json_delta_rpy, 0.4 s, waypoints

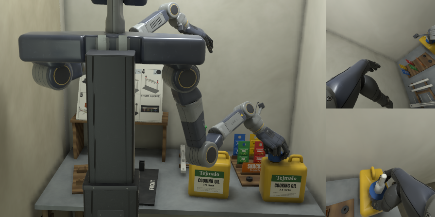R 330 -637 201, 32 -24 -91, -60 -80 0, 52, tips 15 9 124, 24 76 126, 6 78 125, -10 40 66, -21 39 59. L 560 -318 582, 36 -10 -93, -14 98 -16, 96, tips 15 12 123, 21 -106 124, 4 -106 125, -13 -107 122, -28 -104 102. Base. Camera -1291 -114 859, 96 -3 -28, -2 -100 2

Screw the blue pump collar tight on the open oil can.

{"right": {"position": {"x": 0.6, "y": 1.4, "z": -4.4}, "rotation": {"roll": 0.0, "pitch": 0.0, "yaw": -15.4}, "grip": 0.34, "thumb": {"thumb_x": 2.5, "thumb_y": 31.9, "thumb_z": -6.1}, "index": {"index_x": -2.3, "index_y": -14.1, "index_z": -3.0}, "middle": {"middle_x": -0.9, "middle_y": -14.8, "middle_z": -4.2}, "ring": {"ring_x": 0.0, "ring_y": 0.0, "ring_z": -3.0}, "little": {"little_x": 0.9, "little_y": 0.2, "little_z": -3.4}}, "left": {"position": {"x": 0.3, "y": -0.1, "z": -0.2}}}
